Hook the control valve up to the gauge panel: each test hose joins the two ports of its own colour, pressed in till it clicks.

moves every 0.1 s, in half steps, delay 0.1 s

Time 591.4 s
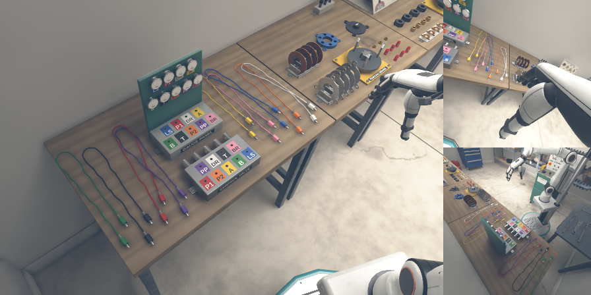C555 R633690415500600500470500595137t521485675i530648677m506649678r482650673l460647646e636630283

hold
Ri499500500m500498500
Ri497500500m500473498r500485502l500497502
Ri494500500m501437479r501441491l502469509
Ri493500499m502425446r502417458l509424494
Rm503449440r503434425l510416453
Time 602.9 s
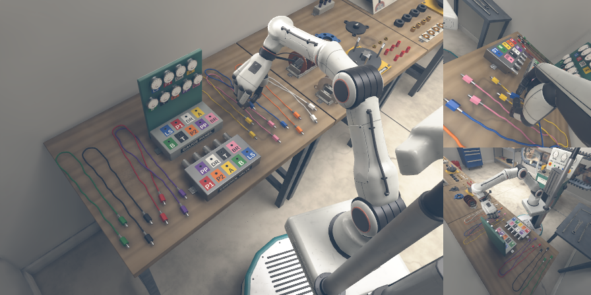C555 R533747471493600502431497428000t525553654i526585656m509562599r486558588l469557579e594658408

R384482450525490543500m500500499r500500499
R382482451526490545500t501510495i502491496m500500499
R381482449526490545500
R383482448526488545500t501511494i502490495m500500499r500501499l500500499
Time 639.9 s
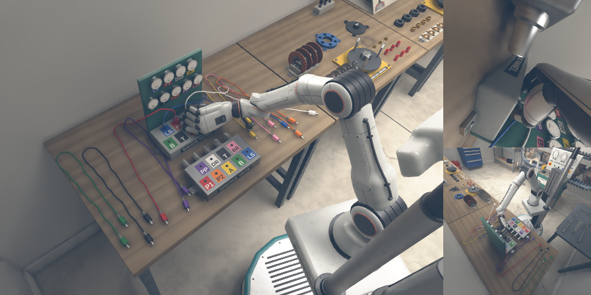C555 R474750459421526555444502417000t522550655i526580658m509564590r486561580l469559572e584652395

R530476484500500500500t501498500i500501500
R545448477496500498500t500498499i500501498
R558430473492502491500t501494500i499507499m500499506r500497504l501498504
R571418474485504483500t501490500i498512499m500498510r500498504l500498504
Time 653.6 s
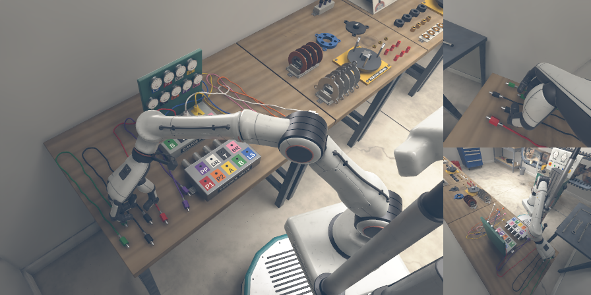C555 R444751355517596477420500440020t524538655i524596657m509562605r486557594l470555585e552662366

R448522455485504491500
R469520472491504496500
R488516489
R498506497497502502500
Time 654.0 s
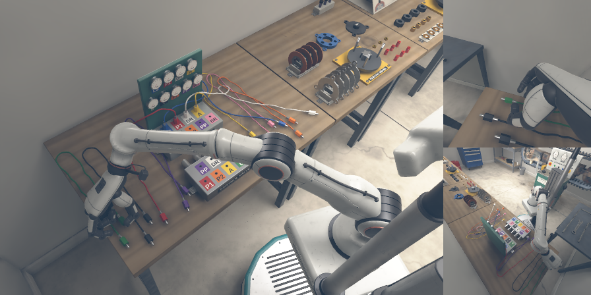C555 R432755344525592468419502442020t524538655i524596657m509562605r486557594l470555585e540679365

R502504499
hold
hold
hold
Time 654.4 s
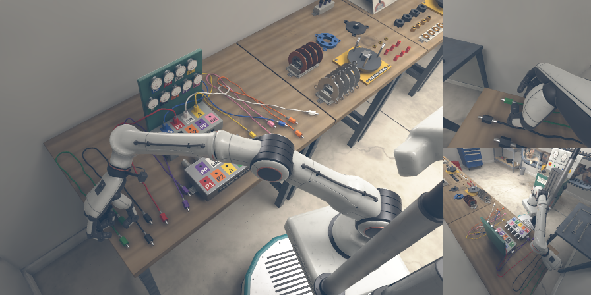C555 R432757344524591467418500442020t524538655i524596657m509562605r486557594l470555585e540680365

hold
hold
R503498501
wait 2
R506516494500494500500t500501500i500499500
R510532486500490500500t501505500i501495500
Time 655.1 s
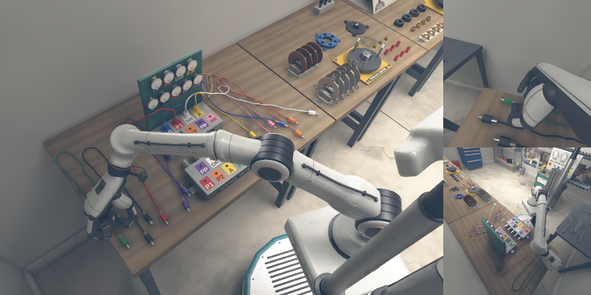C555 R432757344524591467419500442020t524538655i524596657m509562605r486557594l470555585e540680365

R513540483500490500500
R511536484t500503500i501495500
R510528489500498500500t499502500i500495500
R507516493i500495500
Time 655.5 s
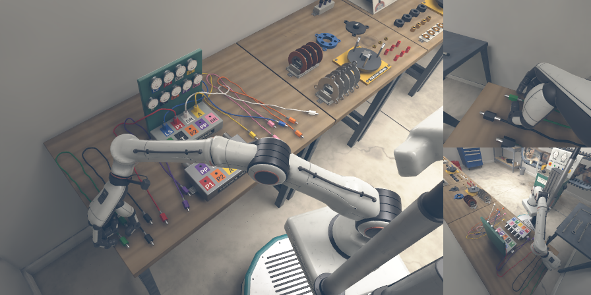C555 R434765341526591468422500437013t525543655i525590657m509562605r486557594l470555585e538683365

Rt500502500i500495500
Rt500503500i500495500
Rt500504500i501495500
Rt500504500i501494500
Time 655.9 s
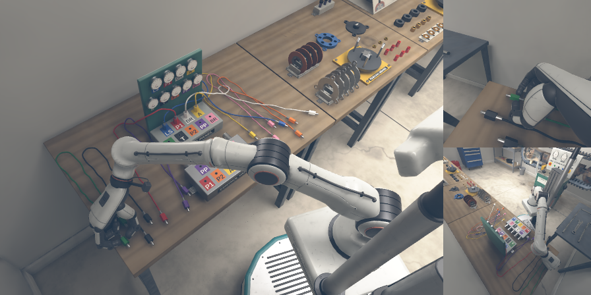C555 R434767340526591468422500437006t524546655i525584657m509562605r486557594l470555585e538683364

Rt500499499i500499499
Rt501508496i501491495m500500498r500500498l500500498
Rt502518491i503483489m500499495r500500496l501500496
Rt503522489i504480488r500500496l501501496
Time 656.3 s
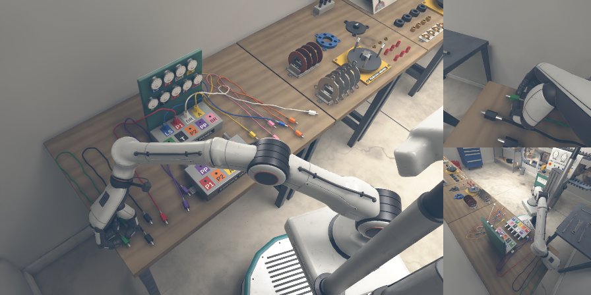C555 R434767340526591468422500437003t525547654i526581656m509562604r486557593l470556583e538683364

Rt502517492i503485492m500500495r500500496l501501496
Rt501514494i502487494m500500495r500500496l501501496
Rt501511496i501490496m500500496r500500496
Rm500500496r500501496l500501497
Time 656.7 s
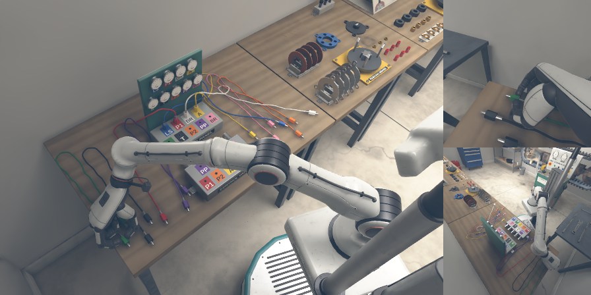C555 R434767340526591468422500437002t524548654i526580656m509561597r486557587l470557578e538683364

Rm500500496r500501496l500501497
R504494500t502514494i502487494m500500496r499501496l500501497
R504486500t503517492i503485492m500501496r499501497l500501497
R507466503502498503500r499501497
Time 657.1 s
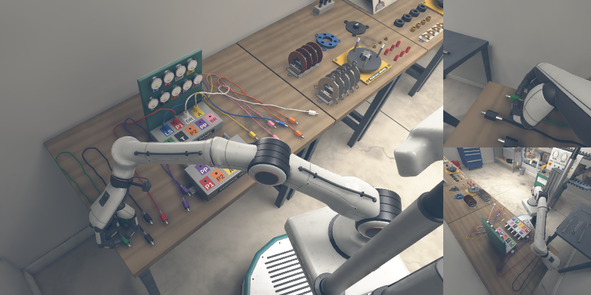C555 R434766340526591468422500437002t524548654i526580656m509561593r486558583l470558574e538683364

R515448509505496508500t502515494i502487494m500502498r500502498l500501498
R532430518508494516500t501514494m500502498l500501499
R548420527512492523500r500502499
R555418534515490528500r499502499
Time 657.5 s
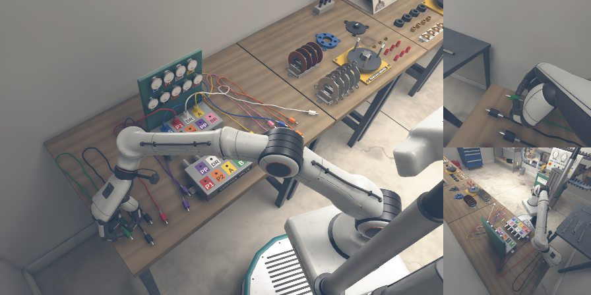C555 R438755344518595473424496435002t525549655i526580657m509564589r486560580l469560572e544672364

R562422539517486532500t502517492i503485491
R565430547518486533500t503520490i504481489
R567436562521484537500t503523488i504479487
R567448581523482540500t503525487i505477486
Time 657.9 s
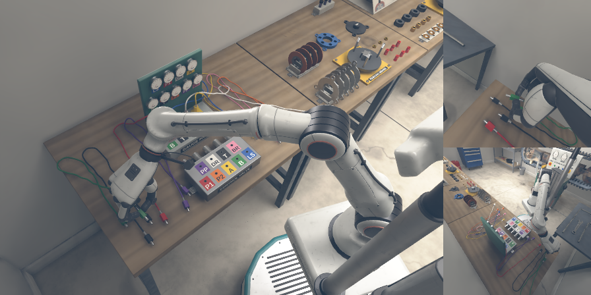C555 R450739354495599487433487427002t525549655i526580657m509564588r485561579l469560572e563650363

R562468598524482542500t503526486i505476485
R556484611524482542500
R553496618524482542500
R550500622524482542500
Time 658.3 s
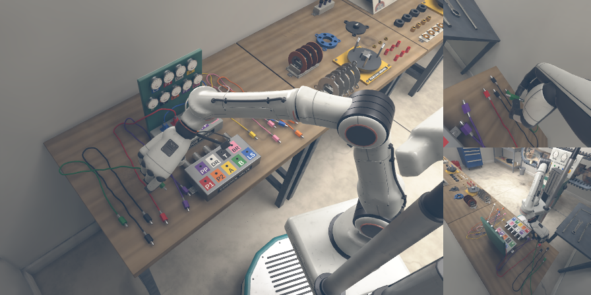C555 R461732377463593502449481416002t525549655i526579657m509564588r485561579l469560572e582638364

R546502627524484542500
R536508626524484542500
R520516622524484542500
R498526617525484541500
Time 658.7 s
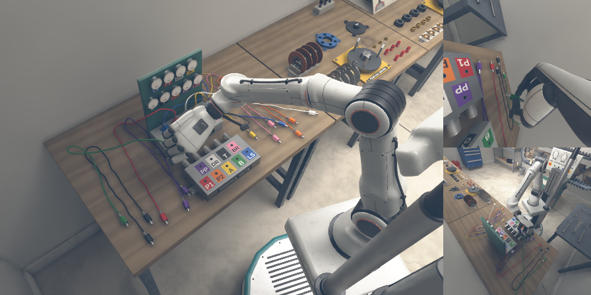C555 R468732404434574510466482407002t525549655i526579657m509564588r485561579l469560572e588638371

R475534608523486537500
R463540587517488532500
R464540560511492521500
R471534537508496514500
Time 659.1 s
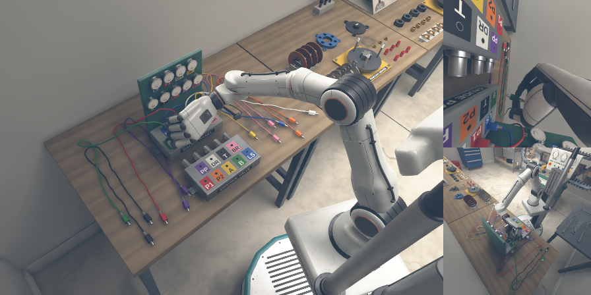C555 R462739426416553511480489403002t525549655i526579657m509564588r485561579l469560572e581648387

R479522515
R490512504
R497502499
Rt503522488i504480488r500501499
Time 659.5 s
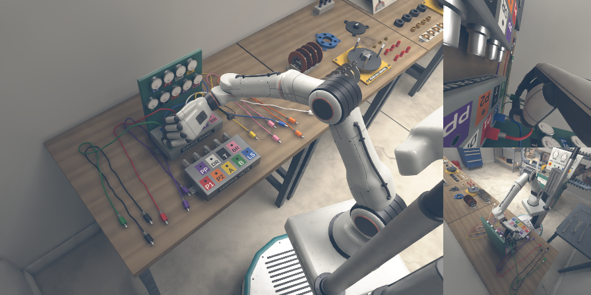C555 R458743429414549511482491402002t525549655i526579657m509564588r485561579l469560572e576654392

Rt502518491i503484491m500501498r500502497l500501498
Rt501513494i502488494
Ri502489494m500500499r500500499l501500500
Rm500499501r500499501
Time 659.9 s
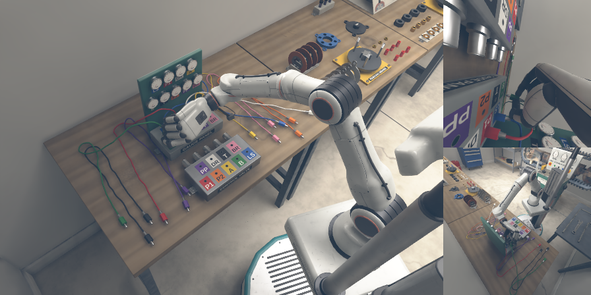C555 R458743429414549511482491402002t525549655i526580657m509565587r486562577l468561570e576654392

R502498496
hold
hold
hold
R510502496508498505500m500500501r500500501l500499501
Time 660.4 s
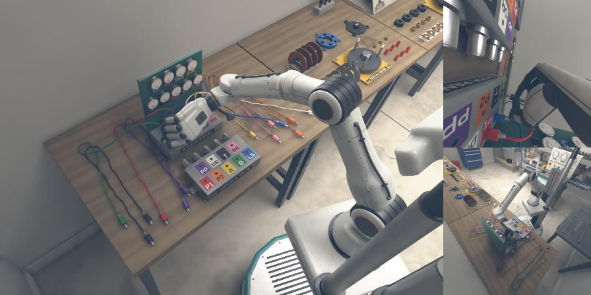C555 R458743429414549511482491402002t525549655i526580657m509564588r486561578l469560571e576654392

R515508493514498508500
R511508495510498505500
R503506498
R502508499
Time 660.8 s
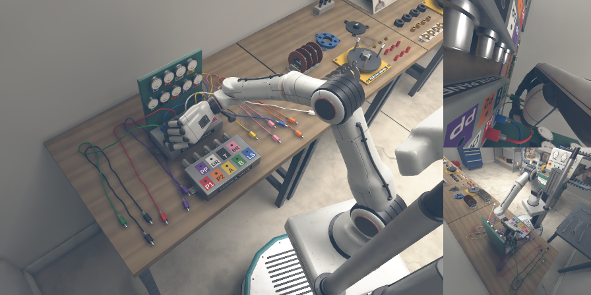C555 R459745428412545514483497401002t525549655i526580657m509564589r486561579l468559572e577653391

R503508498
R508508497
R511510498
R511510498t503515492i503486492
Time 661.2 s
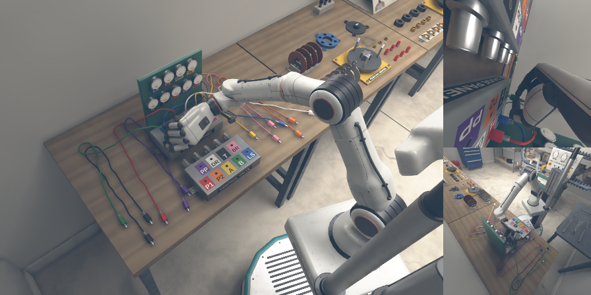C555 R459747428412545513483497401002t524549655i526580657m509564589r486561579l468559572e576654392

R508512497t503518491i503484491
Rt504520490i504481489
Rt505523488i505479487
Rt505525486i505477485
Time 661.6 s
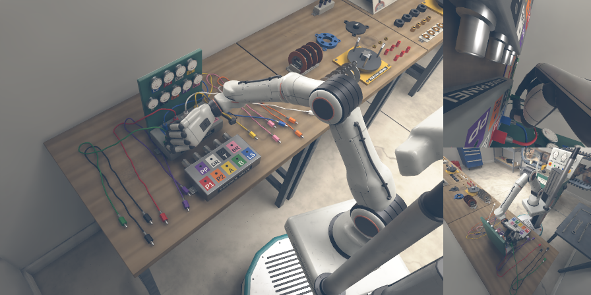C555 R460748428412545513483497401002t523549655i526580657m509564589r486561579l468559572e576654392

Rt505526485i505476484
hold
R506508499
R509514499
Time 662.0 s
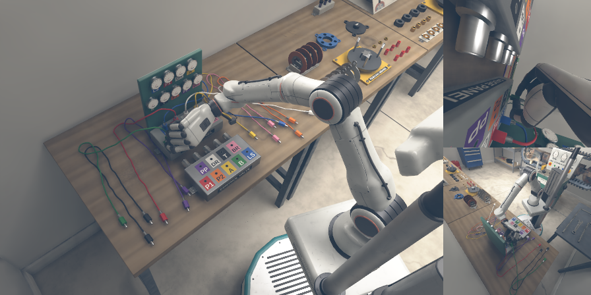C555 R460748428412545513483497401001t524550655i526580657m509564589r486561579l468559572e576654392

R510520501
R512526500
R513528501
R511528503
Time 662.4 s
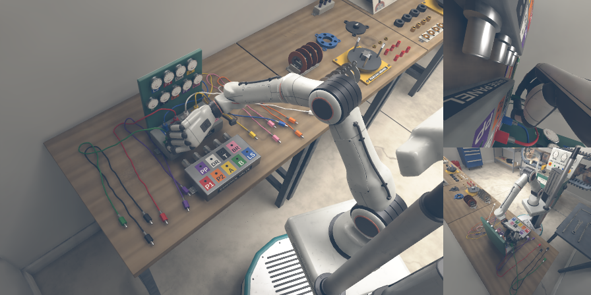C555 R460749428412545513484497401001t521550654i526581658m509564589r486561579l468559572e576655393

Ri505474483
hold
hold
R510514501t504513494i503486492
R512506500t501500500i500499500
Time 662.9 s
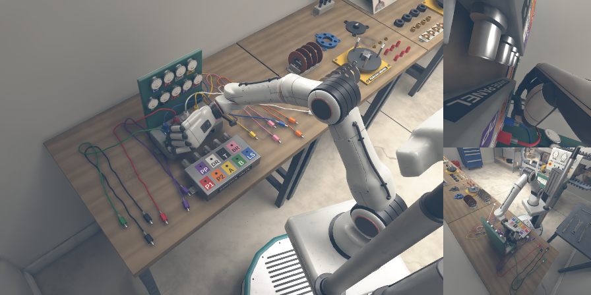C555 R460750429411545513484497401000t520551654i526581658m509564589r486561579l468559572e576655394

R520496497t500499500i500501500
R529482494499500498500t500498500i500501500
R537472484495504492500t500498500i500501499
R540474470490508480500t501494500i499506499m500498505r500499502l500499502
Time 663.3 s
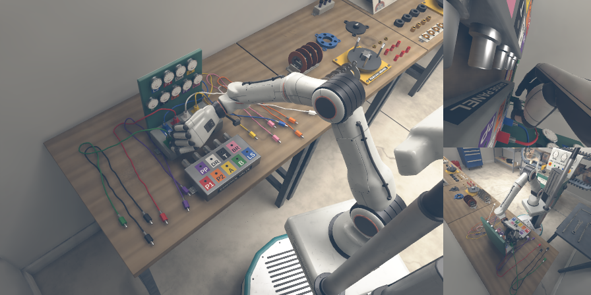C555 R465749428413547513483496402003t520549654i526582658m509564589r486561579l468559572e578653392

R536482456483512468500t502489501i498511499m500499508r500497509l501497508
R531490448478516457500t502490500i498511499m500499508r500498506l501498505
R526494444474518450500t502495500i499507499m500500509r500496506l502497505
R521496435473518449500m499499508r500497505l502498504
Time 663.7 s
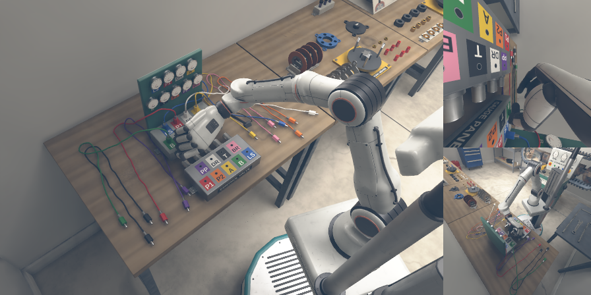C555 R473747418429569514470489405019t523538655i524594657m509562597r486558586l469557578e583645383

R507498425472518451500m499500506
R490500412473518453500m500500503r500500503l500500503
R471500398475518452500r500501502
R458500384475518452500r500501502l500501502
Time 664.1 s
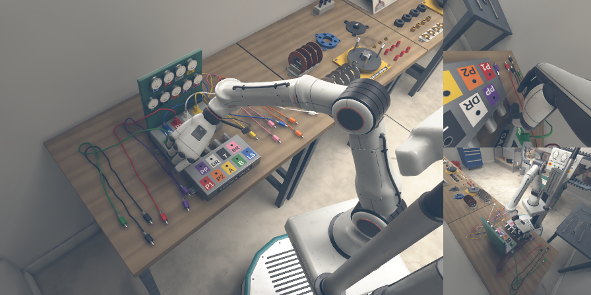C555 R474749401461592505452485413020t524538655i524596656m509562605r486556592l470554583e583641375

R452502379474518455500
R450502378473518458500
R447504389473518458500
R444504403473518458500
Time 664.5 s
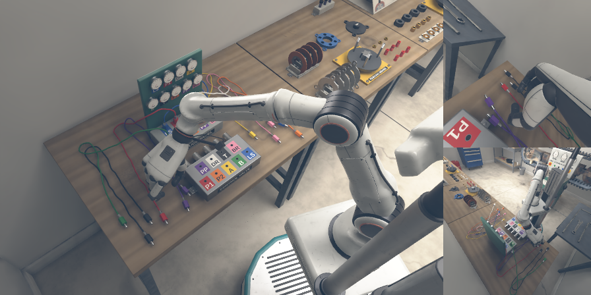C555 R465750374495599490437489423020t524538655i524596656m509562605r486557593l470555584e572645370

R436508436476516461500
R431512472480514468500
R437518502482512476500
R451524516488510484500
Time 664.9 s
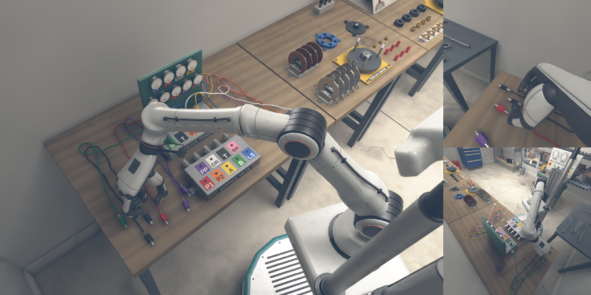C555 R452752361522594474427499432020t524538655i524596656m509562605r486557593l470555584e554660370

R473522517493506493500
R491516508496504498500
R501508502
hold
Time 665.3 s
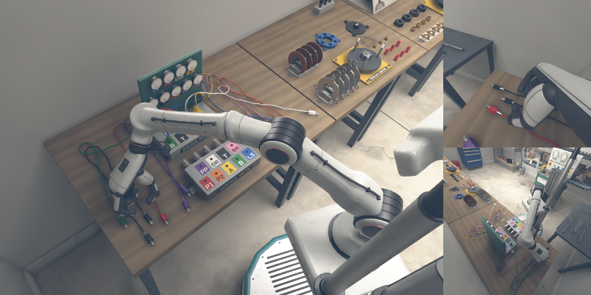C555 R447756364527591469424501435020t524538655i524596656m509562605r486557593l470555584e546674374

hold
hold
hold
R506514494t500502500i500498500
R510530489t501505500i501495500
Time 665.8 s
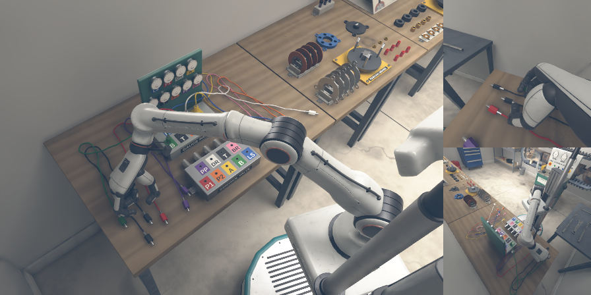C555 R447757364527591469424500435020t524538655i524596656m509562605r486557593l470555584e546674374

R512538485t501504500
R513536487500498500500i501495500
R511526488t500501500i500495500
R507516493t500502500i500495500
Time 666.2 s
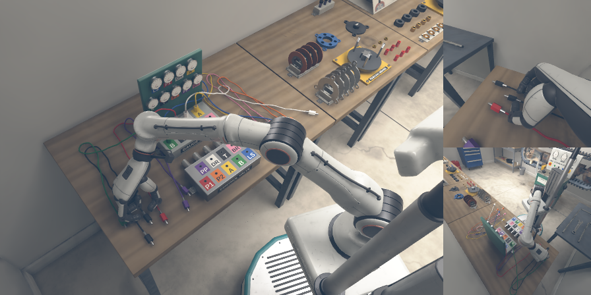C555 R449764361527591469424500435013t524542655i525591657m509562605r486557593l470555584e546674373

Rt500503500i500495500
R504500500t500503500i501495500
Rt500504500i501495500
R502498499t500504500i501495500
